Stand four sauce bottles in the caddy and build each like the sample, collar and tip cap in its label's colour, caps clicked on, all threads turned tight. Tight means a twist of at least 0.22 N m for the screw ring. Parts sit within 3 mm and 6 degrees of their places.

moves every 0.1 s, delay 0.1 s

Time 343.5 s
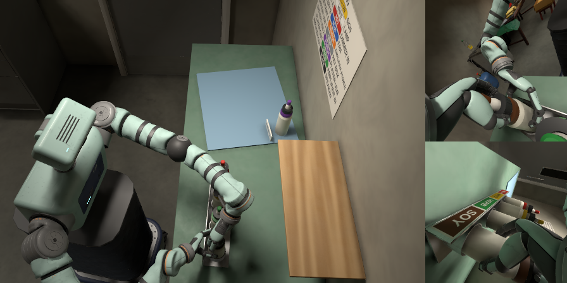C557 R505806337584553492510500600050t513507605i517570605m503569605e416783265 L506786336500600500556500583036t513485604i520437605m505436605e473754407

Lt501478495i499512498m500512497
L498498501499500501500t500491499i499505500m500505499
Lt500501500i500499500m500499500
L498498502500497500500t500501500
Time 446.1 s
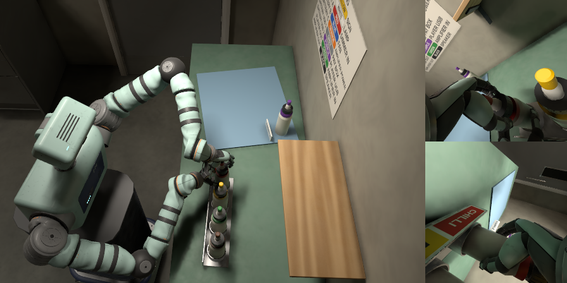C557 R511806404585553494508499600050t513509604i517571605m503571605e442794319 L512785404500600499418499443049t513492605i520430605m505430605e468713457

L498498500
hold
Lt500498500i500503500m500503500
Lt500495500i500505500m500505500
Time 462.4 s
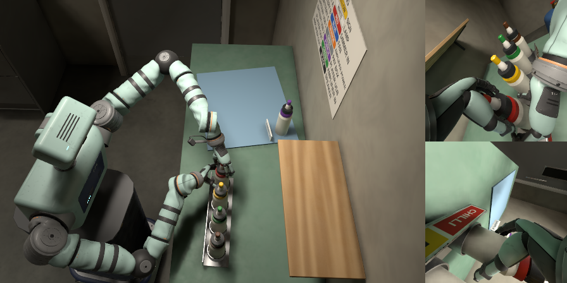C557 R511806404584553493508500600077t513494605i518584605m503584606e442794319 L511786404500600500437500578062t513498605i520423606m506423606e460728485

R484498500 L499482499
R474498499 L499470499500499500500
R466497498 L498459499500498500500
R465495491 L496454501500495500500
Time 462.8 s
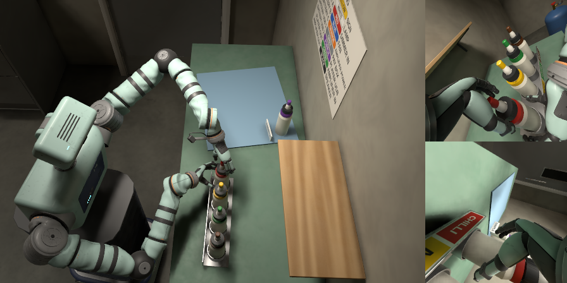C557 R503805404584553493508500600077t513495605i518584605m503584606e439799318 L512776404500600500436500577062t513498605i520423606m506423606e458724485

R470493480 L493454505500490500500
R476491471 L487460512500488500500
R481489466 L479470521500488500500
R483489465 L473479528501488500500
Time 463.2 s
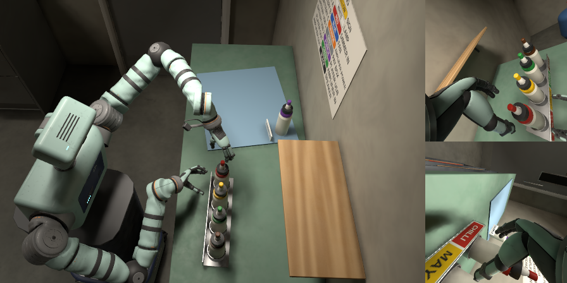C557 R490802393585553494508499600077t513495605i518584605m503584606e434803307 L506757410500600499424501565062t513498605i520423606m506423606e450718489

R484488465 L471485532501489500500
R484488465 L474489528500491501500
R484488465 L480493520500494501500
R485489465 L488496511501496501500
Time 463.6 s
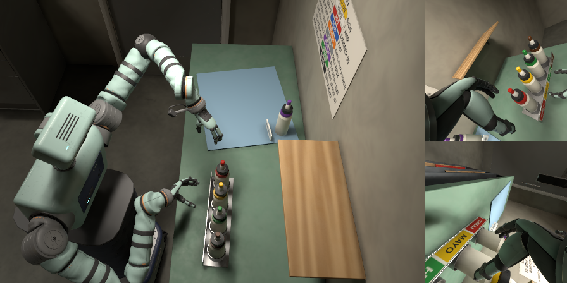C557 R482797378585553494508499600077t513495605i518584605m503584606e428802293 L496753422501600499416501554062t513498605i520423606m506423606e439720498

R486489465 L495497503
R487491470 L498498500
R490493477
R493495486
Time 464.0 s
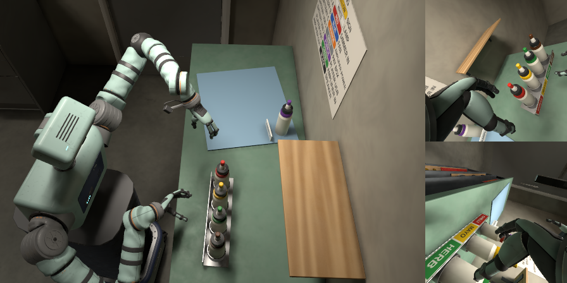C557 R478794366585553494508499600077t513495605i518584605m503584606e422799281 L495752423500600500415500553062t513498605i520423606m506423606e438720499

hold
R499498499
hold
hold
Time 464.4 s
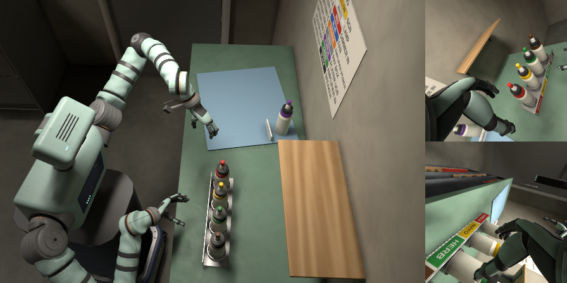C557 R477793364584553493508500600077t513495605i518584605m503584606e422798280 L495752424500600500415500553062t513498605i520423606m506423606e438720499

hold
hold
hold
hold
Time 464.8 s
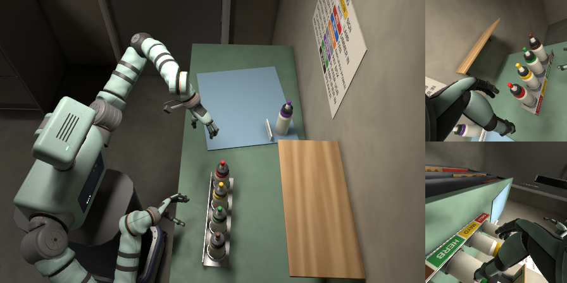C557 R477793364584553493508500600077t513495605i518584605m503584606e422798280 L495752423500600500415500553062t513498605i520423606m506423606e438720499

hold
hold
hold
hold
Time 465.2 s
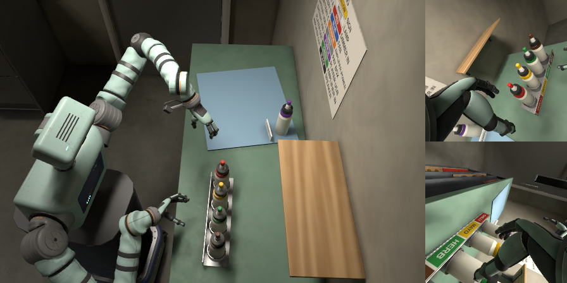C557 R477793364584553493508500600077t513495605i518584605m503584606e422798280 L495752423500600500415500553062t513498605i520423606m506423606e438720499

done
